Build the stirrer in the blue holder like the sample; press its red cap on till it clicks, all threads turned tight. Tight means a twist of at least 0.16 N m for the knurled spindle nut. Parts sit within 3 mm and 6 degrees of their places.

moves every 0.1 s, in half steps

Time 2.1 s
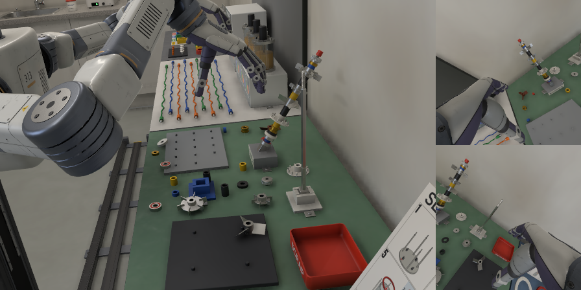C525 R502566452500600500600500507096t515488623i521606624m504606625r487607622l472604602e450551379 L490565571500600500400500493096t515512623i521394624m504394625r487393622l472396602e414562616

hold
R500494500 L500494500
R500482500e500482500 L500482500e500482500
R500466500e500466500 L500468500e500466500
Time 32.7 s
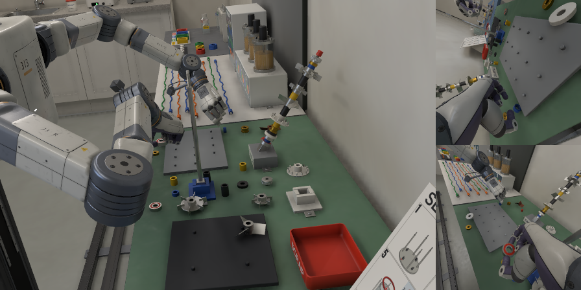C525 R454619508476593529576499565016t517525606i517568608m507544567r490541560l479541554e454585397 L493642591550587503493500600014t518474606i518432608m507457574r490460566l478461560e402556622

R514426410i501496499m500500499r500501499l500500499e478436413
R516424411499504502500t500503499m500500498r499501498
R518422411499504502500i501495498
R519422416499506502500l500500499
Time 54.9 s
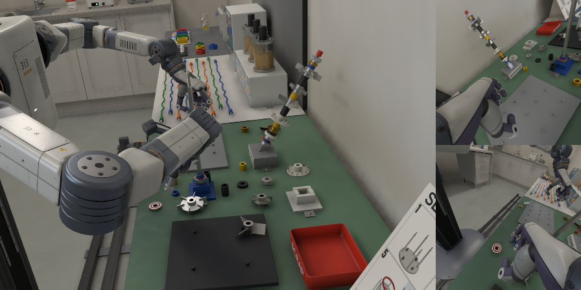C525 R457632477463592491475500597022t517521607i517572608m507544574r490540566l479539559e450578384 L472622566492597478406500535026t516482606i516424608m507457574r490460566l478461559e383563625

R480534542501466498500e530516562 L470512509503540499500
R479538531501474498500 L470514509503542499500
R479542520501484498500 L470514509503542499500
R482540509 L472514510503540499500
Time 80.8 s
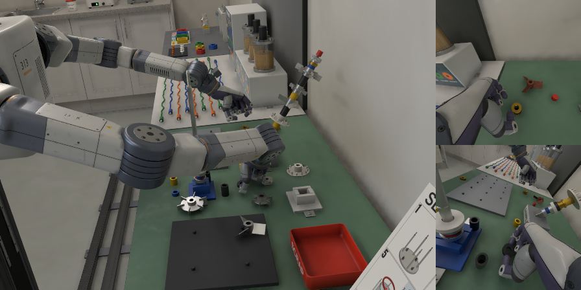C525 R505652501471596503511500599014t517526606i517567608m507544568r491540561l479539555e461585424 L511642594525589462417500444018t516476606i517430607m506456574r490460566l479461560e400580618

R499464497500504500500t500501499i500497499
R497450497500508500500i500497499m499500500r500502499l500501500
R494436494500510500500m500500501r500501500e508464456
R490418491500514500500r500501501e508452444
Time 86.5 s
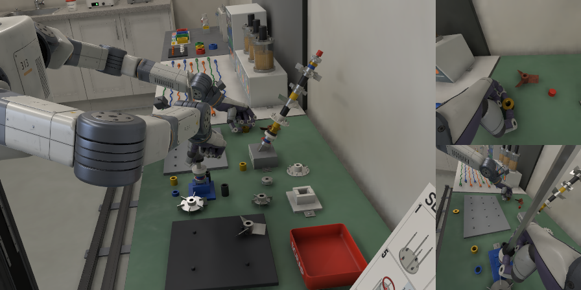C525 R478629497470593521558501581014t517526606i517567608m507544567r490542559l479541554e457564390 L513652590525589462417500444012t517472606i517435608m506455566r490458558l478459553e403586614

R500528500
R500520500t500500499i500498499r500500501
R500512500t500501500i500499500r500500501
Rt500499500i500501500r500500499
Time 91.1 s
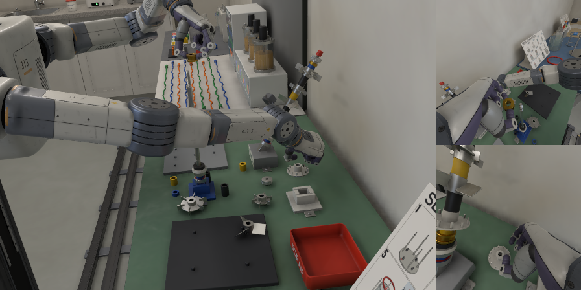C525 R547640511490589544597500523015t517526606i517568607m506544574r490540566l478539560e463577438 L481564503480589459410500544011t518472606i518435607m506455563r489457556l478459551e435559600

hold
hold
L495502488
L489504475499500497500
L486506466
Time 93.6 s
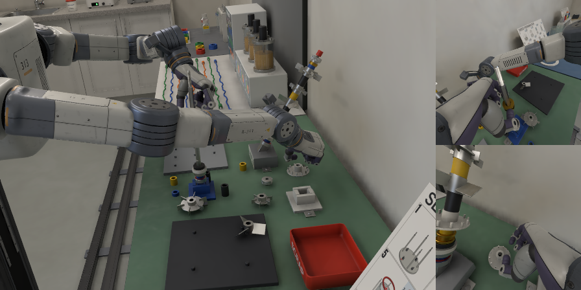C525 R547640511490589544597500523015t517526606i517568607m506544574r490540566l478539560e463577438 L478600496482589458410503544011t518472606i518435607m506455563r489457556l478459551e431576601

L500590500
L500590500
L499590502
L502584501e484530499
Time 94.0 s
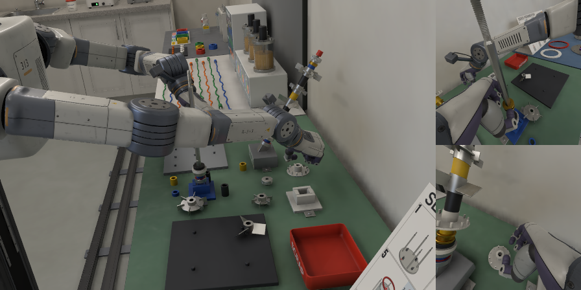C525 R547640511490589544597500523015t517526606i517568607m506544574r490540566l478539560e463577438 L478618496482589458410503544011t518472606i518435607m506455563r489457556l478459551e427584601

L500574500
L500558500
L500542500
L502528501
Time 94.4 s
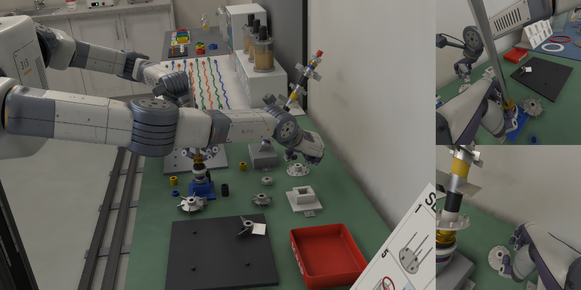C525 R547640511490589544597500523015t517526606i517568607m506544574r490540566l478539560e463577438 L478629496482589458410503544011t518472606i518435607m506455563r489457556l478459551e424589600

L500520500t499495498i501505498
L500512500t500498500i500502500
Lt500501500i500499500
Lt500504501i500497500
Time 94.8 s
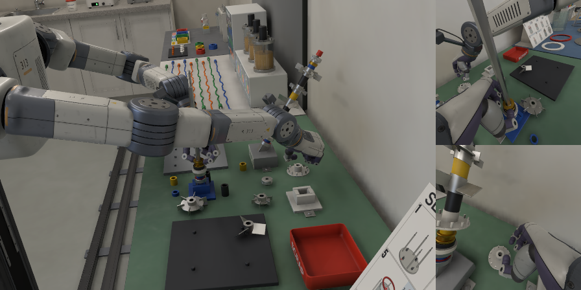C525 R547640511490589544597500523015t517526606i517568607m506544574r490540566l478539560e463577438 L478631497482589458410503544013t518473607i517434608m506455563r489457556l478459551e424590600

Lt500505501i500496499
hold
Lt499501499m500501502r500501502l500501501
Lm500501506r500500504l500501503
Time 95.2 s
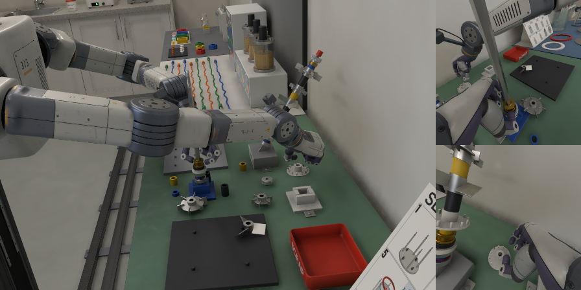C525 R547640511490589544597500523015t517526606i517568607m506544574r490540566l478539560e463577438 L479631497482589458410503544018t517477607i517431607m506456564r490458557l478459551e424590600

Lm500502507r500501503l501502504
Lm500501507r500501506l501501505
Lm500500505l501500503
Lm500499504r500500503l500500502
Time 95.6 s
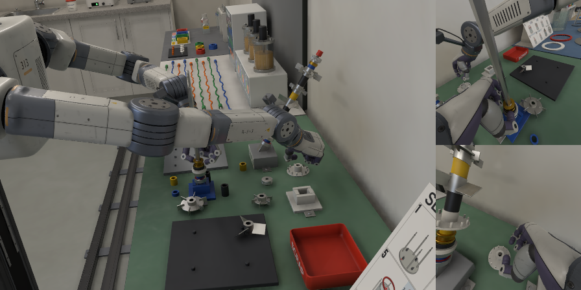C525 R547640511490589544597500523015t517526606i517568607m506544574r490540566l478539560e463577438 L479631496482589458410503544017t517476606i517430607m506457572r490459563l478460556e424590600

Lr500500502l500500502
Lr500500502
L503496505l501500502
L506486513
L513476525r500501501l501500501
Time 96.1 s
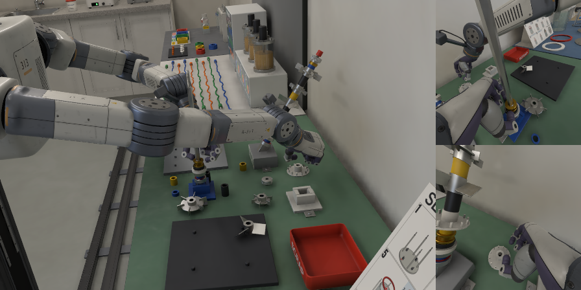C525 R547640511490589544597500523015t517526606i517568607m506544574r490540566l478539560e463577438 L479629498482589458410503544018t517476606i517430607m506456574r490459565l479461559e424589600

L519470540
L526472548500494500500
L528478549500486500500
L524488542500476500500
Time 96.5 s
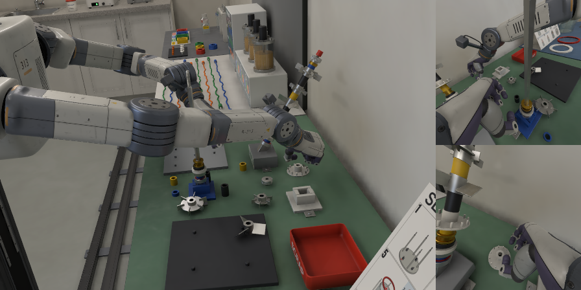C525 R547640511490589544597500523015t517526606i517568607m506544574r490540566l478539560e463577438 L484624507485589457408503538018t517476606i517430607m506456574r490460566l479461559e421585605

L521494534500466500500
L518498529500460500500
L519500527499458502500
L521502528499458502500
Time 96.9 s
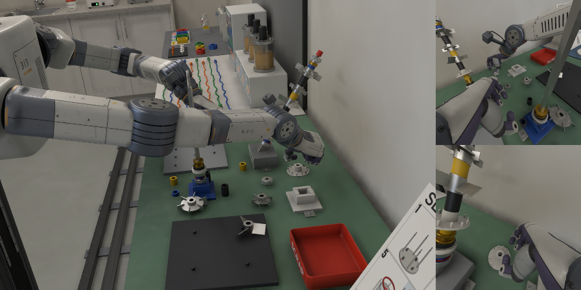C525 R547640511490589544597500523015t517526606i517568607m506544574r490540566l478539560e463577438 L489624513496589454401502512018t517476606i517430607m506456574r490460566l479461559e418586606

L521504526501458503500e497512497
L521502526502458501500e500512494
L519502525500458500500e503512490
L517504524500460500500
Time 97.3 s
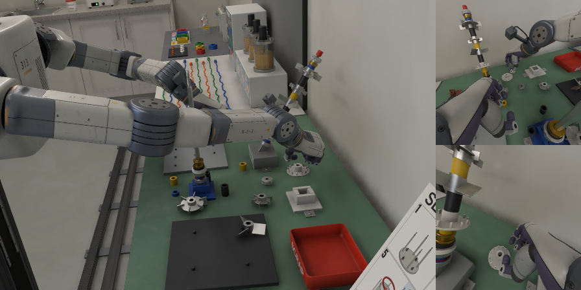C525 R547640511490589544597500523015t517526606i517568607m506544574r490540566l478539560e463577438 L493624518509589455401501484018t517476606i517430607m506456574r490460566l479461559e417589605

L520502523500460500500
L522502524500458500500
L521504526499458502500
L518510523499460502500t500499500i500501500
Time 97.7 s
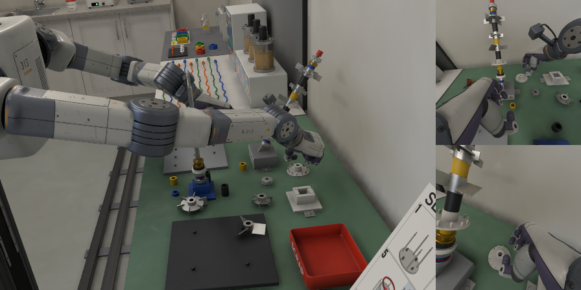C525 R547640511490589544597500523015t517526606i517568607m506544574r490540566l478539560e463577438 L498625523520589458410500457018t517476606i517430607m506456574r490460566l479461559e419592602

L517514520502460501500t500496499i500503499m500500498r500500498l500500499
L512518514502464501500t500499500i500501500m500500501r501500500l500500501
L509518511500468500500t500497499i500503499m500500499r500500499l500500499
L506516508500476500500t500501500i500500501m500500501r500500501l500500501
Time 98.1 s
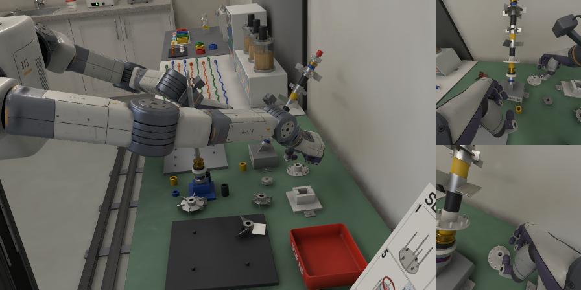C525 R547640511490589544597500523015t517526606i517568607m506544574r490540566l478539560e463577438 L500628526529589465423500437014t517474606i517433607m506456573r490460565l479461559e421597597

L503514503500482500500t500498500i500503500m500500499r500500499l500500499
L501512503502486501500t500501501i500500501m500500501r500500501l500500501e510504489
L502512501502486501500t500497500i500503499m500500499r500500499l501500499
L504514501500482500500t501500500i500501500m500500501r500500501l501500501
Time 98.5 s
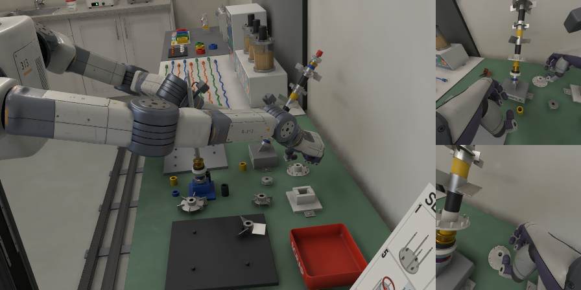C525 R547640511490589544597500523015t517526606i517568607m506544574r490540566l478539560e463577438 L501631527533589469430501429012t517473606i517434607m506457573r490460565l479461559e423599594

L504520501499476502500i500500501
L506528500499476502500i500499501l500500501
L511536497500482500500
L513540494500490500500
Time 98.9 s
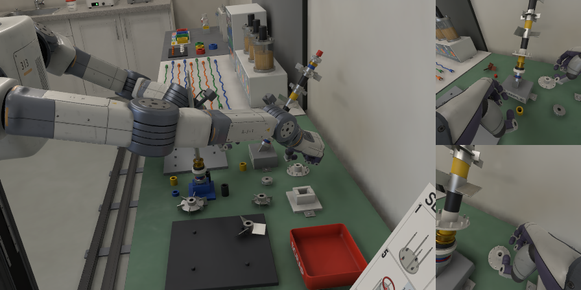C525 R547640511490589544597500523015t517526606i517568607m506544574r490540566l478539560e463577438 L503637527537589473441500420013t518473606i518434608m506457574r490460566l479461560e424603589

L513538492
L511526493
hold
hold
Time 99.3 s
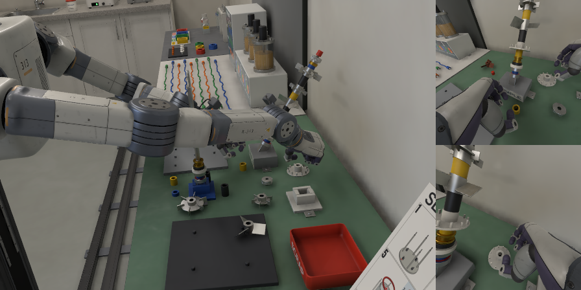C525 R547640511490589544597500523015t517526606i517568607m506544574r490540566l478539560e463577438 L504641526537589473441500419013t518473606i518434608m506457574r490460566l479461560e424605586

hold
L505512497
L513524492
L516532488e507504485
L516530490
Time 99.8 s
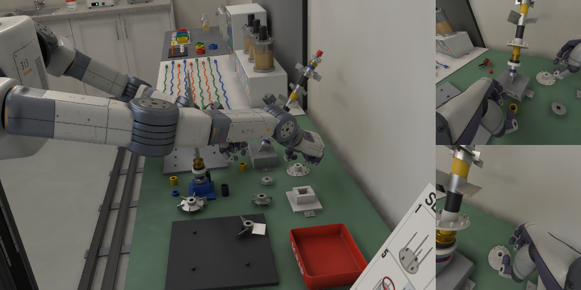C525 R547640511490589544597500523015t517526606i517568607m506544574r490540566l478539560e463577438 L506645525537589473441500419013t518473606i518434608m506457574r490460566l479461560e425606584

L511526493
L506522496
L503518499
L500516500
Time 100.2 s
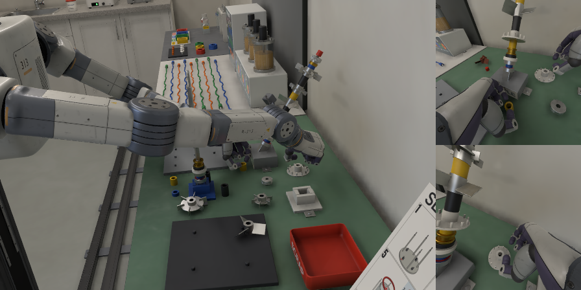C525 R547640511490589544597500523015t517526606i517568607m506544574r490540566l478539560e463577438 L508649524537589473441500419013t518473606i518434608m506457574r490460566l479461560e425607582

hold
hold
hold
Lt500495501i501505500
hold
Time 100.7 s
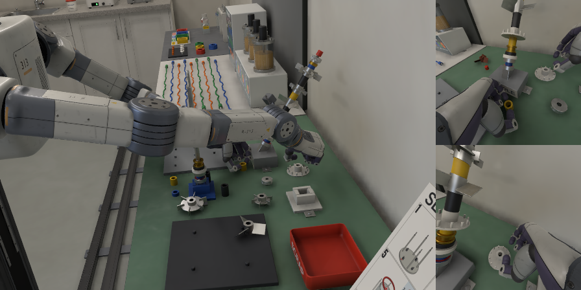C525 R547640511490589544597500523015t517526606i517568607m506544574r490540566l478539560e463577438 L508651524537589473441500419012t518472606i518434608m506457574r490460566l479461560e425608582

Lt500496500i501505500
Lt500500499i500501500
Li500503498m500500499r500500499l500500499
Lt500498498i500505497m500500497r500500497l500500497
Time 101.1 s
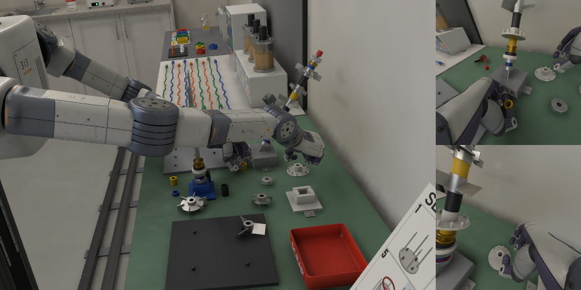C525 R547640511490589544597500523015t517526606i517568607m506544574r490540566l478539560e463577438 L508651524537589473441500419008t518470606i518438608m506457574r490460566l479461560e425608582

Lt500495498i500506497l501500497
Lm500500497r500500497
Lt500494498i501506498m500500497r500500497l501499497
Li501507498m500500497
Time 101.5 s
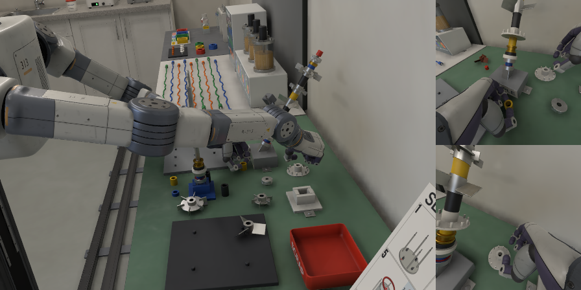C525 R547640511490589544597500523015t517526606i517568607m506544574r490540566l478539560e463577438 L508651524537589473441500419006t518469606i518439608m506457570r490460562l479461556e425608582

L500496500m500500497r500500497
L500488500i501507497m500500497r500500497l500500498
L500476500500502500500
L500468500500506500500m500500497r500499497l500500498
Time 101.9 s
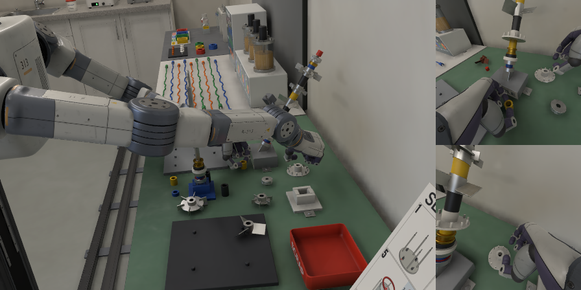C525 R547640511490589544597500523015t517526606i517568607m506544574r490540566l478539560e463577438 L508648524537589473441500419006t518469607i518439608m506457566r490460559l479460553e425607583

L497456501500514500500
L497442503500520500500e504468533
L492422506500526500500m500499498r499499499l500499499e502458545
L486408510500530500500e498450552
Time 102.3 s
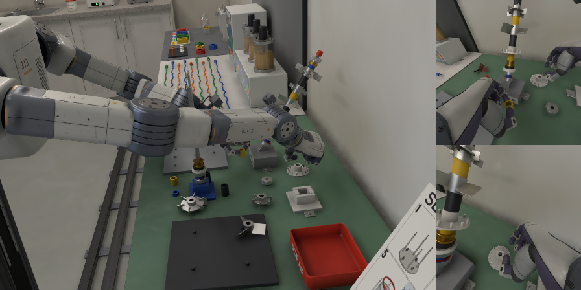C525 R547640511490589544597500523015t517526606i517568607m506544574r490540566l478539560e463577438 L507637524533589469432500427006t518469607i518439608m506456564r490459557l479460552e426602588

L479396514500534500500e492444556
L479390514500536500500r500498499l500499499e490440556
L477386514500538500500e489438553
L475386511500538500500e489438547
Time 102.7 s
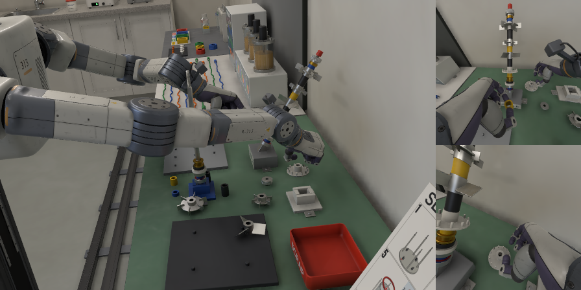C525 R547640511490589544597500523015t517526606i517568607m506544574r490540566l478539560e463577438 L502616526525589462416500445007t518469607i518439608m506456563r490457556l478458551e424590599

L472386503500538500500e491440541
L468388494499538502500e496444532
L463392484499538502500e504448520
L460394474500538500500e508452513
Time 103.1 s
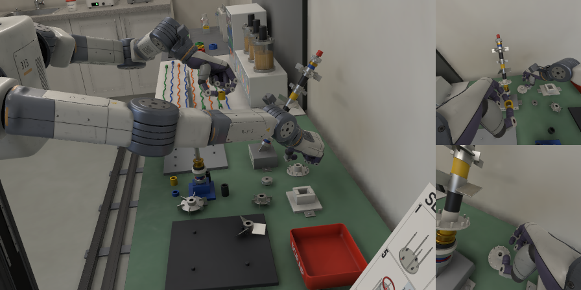C525 R547640511490589544597500523015t517526606i517568607m506544574r490540566l478539560e463577438 L496593525514589457405500469007t518469607i518439608m506456563r490457556l478458551e424579606

L457400465500538500500e516456503
L453404456500538500500e525458493
L453410451499538502500
L455416450499536502500
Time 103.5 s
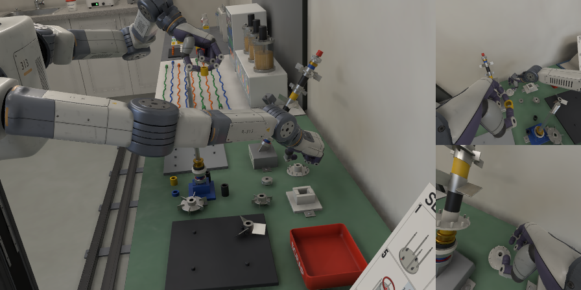C525 R547640511489589544597500523015t517526606i517568607m506544574r490540566l478539560e463577438 L486574517503589455400500495007t518469607i518439608m506456563r490457556l478458551e428570605

L462430450499528502500
L470450444500520500500
L481472448500512500500
L491486457
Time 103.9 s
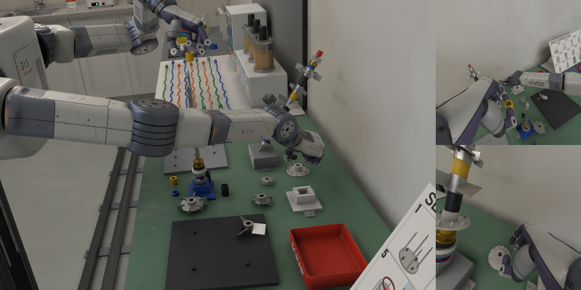C525 R547640511490589544597500523015t517526606i517568607m506544574r490540566l478539560e463577438 L479563507496589455400500510007t518469607i518439608m506456563r490457556l478458551e436565599

L496494473
L497500489
hold
hold
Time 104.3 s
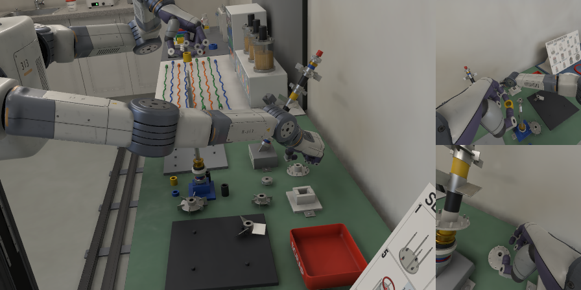C525 R547640511490589544597500523015t517526606i517568607m506544574r490540566l478539560e463577437 L479563503495589455401500510007t518469607i518439608m506456563r490457556l478458551e438564596

L502500501
R500502500500502500500 L501500498
R499506504500506500500 L500502485498500499500
R496512507500512500500 L500504475496500499500
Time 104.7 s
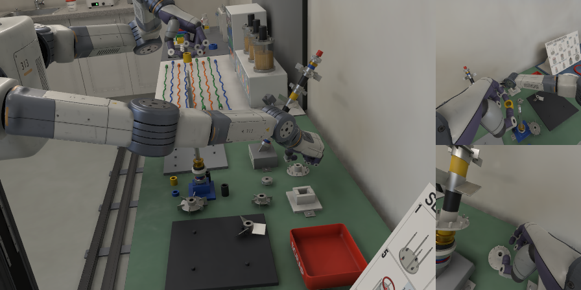C525 R547641511491589544598500520015t517526606i517568607m506544574r490540566l478539560e463577437 L479563502495589454401500510007t518469607i518439608m506456563r490457556l478458551e438565596

R494518513500520500500 L500506466496500499500
R493522515500526500500e503482511 L500508468496500499500
R494522517500526500500 L500510479
R496522513500524500500 L499512491
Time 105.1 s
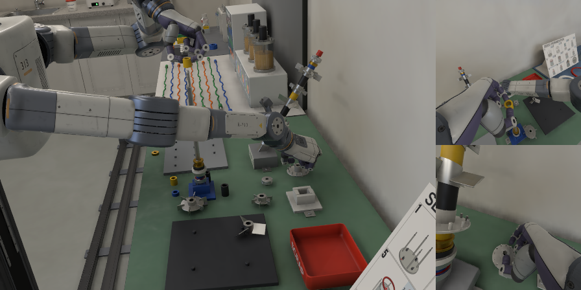C525 R546645514498589545600500504015t517526606i517568607m506544574r490540566l478539560e464574439 L479564496496588453401501510007t518469607i518439608m506456563r490457556l478458551e441566592

R496520511500516500500 L499514497
R498518508500510500500 L500516500
R499520504500506500500 L500518500
R499518502t500505500i500495500e493520508 L500520500
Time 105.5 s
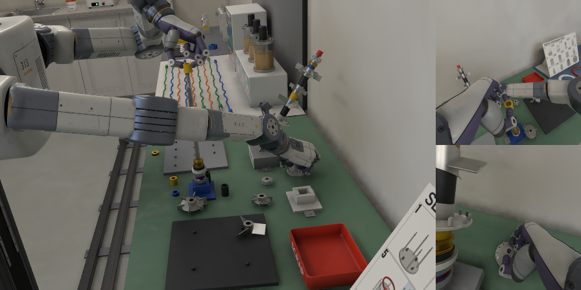C525 R546649515502589545600500497014t517526606i517568607m506544574r490540566l478539560e463576443 L479568496496588453401501510007t518469607i518439608m506456563r490457556l478458551e440568593

R500512500e495518503 L500528500
L500536500
Rt500501500i501495500 L500536500
Rt500499499i500498499l501500499 L500532500
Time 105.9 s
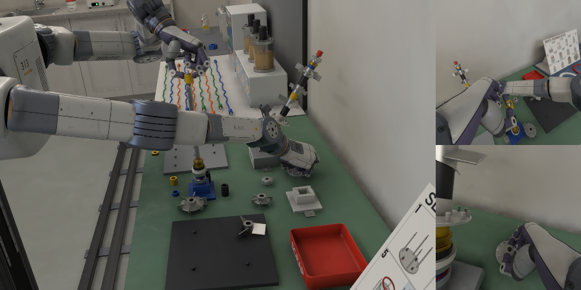C525 R546650515502589545600500497009t517530607i518563608m506544574r490540566l478539560e462578443 L479574496496588453401501510007t518469607i518439608m506456563r490457556l478458551e439572594

Rt500501499i501496498m500500498r500500498l501500498 L500526500
Rt501505498i501496497m500500497r500500497l501500497 L500524500
Rm500500497 L500524500
Rt501506498i501494498m500500497r500500497l501500497 L500532500
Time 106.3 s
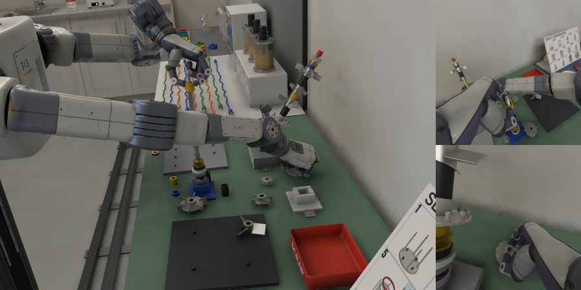C525 R546650515502589545600500497008t518530606i518563607m506544571r490540563l479539557e462578443 L479579496496588453401501510007t518469607i518439608m506456563r490457556l478458551e437575594

Rt500506498m500500497r500500497 L500546500
Rm500500497l501501498 L502560501e480526510
Rm500500497r500500497l500500498 L500576500
L500582500
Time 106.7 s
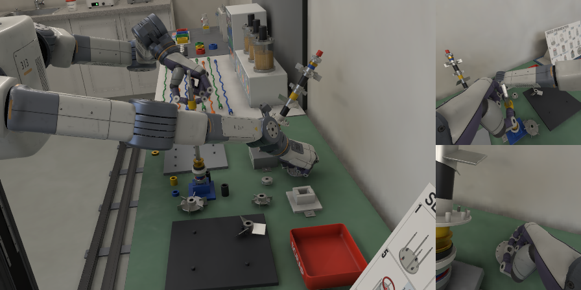C525 R546650515502589545600500497008t518531606i518563608m506544567r490540560l479540554e462578443 L479592496496588453401501510007t518469607i518439608m506456563r490457556l478458551e433580596

Ri501493497m500500497r500501497l500500498 L499586502
L500586500
Rm500500497r500501498l500501498 L500588500
L500586500
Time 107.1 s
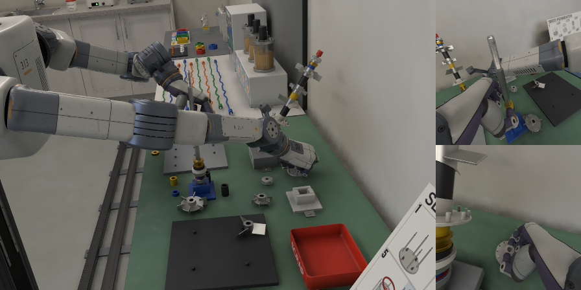C525 R546650515502589545600500497008t518531606i518563608m506544564r490541558l479540552e462578443 L479609496496588453401501511007t518469607i518439608m506456563r490457556l478458551e427589597

L501578503e473530504
Rm500501499r500501499l500501499 L499570502e478524503
L500552500
L500540500i502508496m500499500
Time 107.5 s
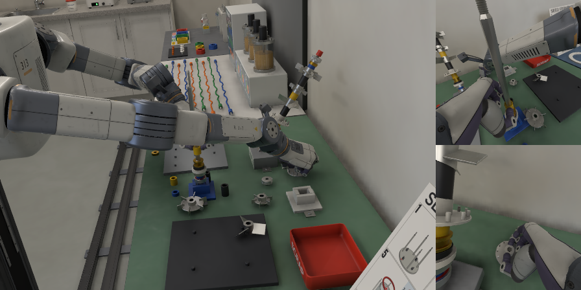C525 R546650515502589545600500497008t518531606i518563608m506545563r490542557l478541551e462578443 L479622496496588453401501510007t518469607i518439608m506455563r490457556l478458551e423594598

Rr499501499l500501500 L502526501
L500520500t500496498i501506497
L500512500t500499499i500502499m500501500
Lt500501500i499499500m500501500
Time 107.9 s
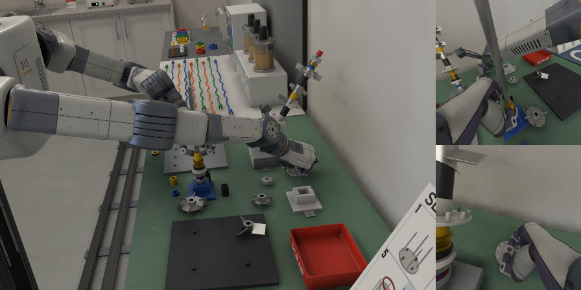C525 R546650515502589545600500497008t518531606i518563608m506545563r489543556l478542551e462578443 L479625496496588453401501510007t518469607i518439608m506455563r490457556l478458551e421596597

Lt500504500i500497500
Lt499505502i499496500
Lt500504501
Lt500501500i500497500m500500502r500501502l500501501
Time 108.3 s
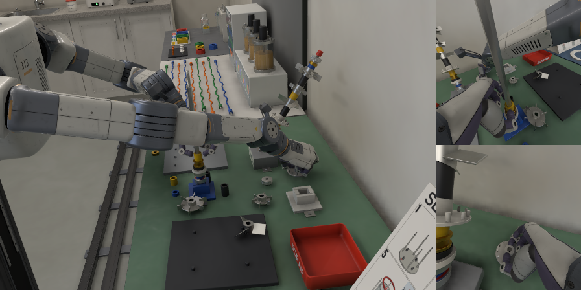C525 R546650515502589545600500497008t518531606i518563608m506545563r489543556l478542551e462578443 L479626497496588453401501510014t517474608i517434609m506456563r490457556l478458551e421596597

Lm500501506r500502504l500502504
Lt500499499i500499499m500500507r500501503l501503504
Lm500500506r500501506l501501505
Lm500500506
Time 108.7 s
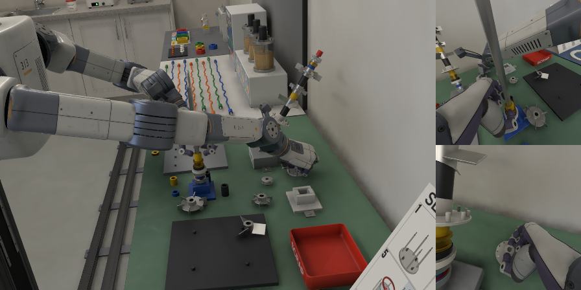C525 R546650515502589545600500497008t518531606i518563608m506545563r489543556l478542551e462578443 L479625497496588453401501510013t518473607i517433608m506456570r490459561l479461556e421596597

Ll500500503
Lr500500502l500501502
Lr500500502l500500502
R500496500t500507497i501492496 L501494504r500500502
R500488500 L502486513
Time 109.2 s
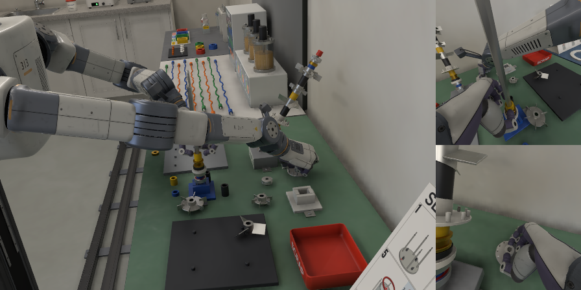C525 R546650515502589545600500497008t518531606i518563608m506545563r489543556l478542551e462578443 L479625497496588453401501510013t518473607i517433608m506456574r490459565l478461559e421596598

R500476500500498500500r500501500 L504476527r500501501
R498466499500494500500 L504472539
R493454496500490500500 L501470557
R486442491500486500500 L497466575500504500500
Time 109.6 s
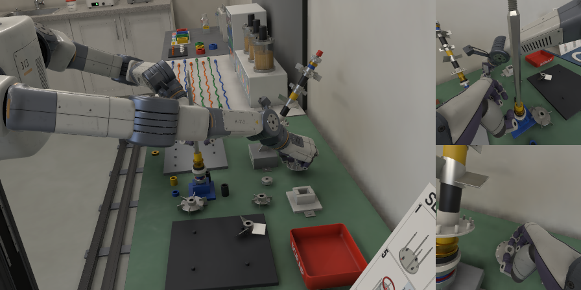C525 R545644515500589545600500501008t518531606i518563608m506545563r490543556l478542551e464574439 L479620504496588453401501510013t518473607i517433608m506456574r490460566l478461559e418591603

R473428485500480500500 L488464589502508501500
R457418476500476500500e514442416 L481466599502512501500
R445412468500474500500e507434406 L475470603502514501500e420424567
R438408463502472501500e501436406 L474468607502514501500
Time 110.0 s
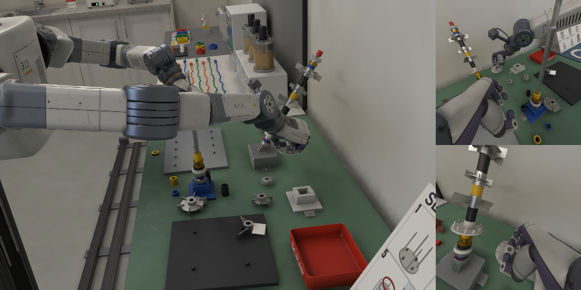C525 R538628511494589544599499515008t518531606i518563608m506545563r490543556l478542551e466563423 L476614523493588454402501517013t518473607i517433608m506456574r490460566l478461559e405579616

R436408465501472503500 L474468607502514501500
R436406463499470502500 L476470608502514501500
R438406465499470502500 L477470604500516500500
R436408463500470500500 L476470601499516502500
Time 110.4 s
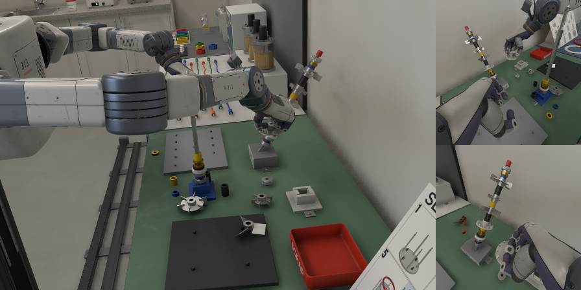C525 R525610504485589542594499534008t518531606i518563608m506545563r490543556l478542551e464553406 L471607545489589456404501527013t518473607i517433608m506456574r490460566l478461559e388565624

R436408465500470500500e479462436 L477474589501514503500
R436406463499470502500e475464440 L480478575501510503500
R438404465499470502500e474464445 L483484558502508501500
R436408463499470502500 L488488542500506500500
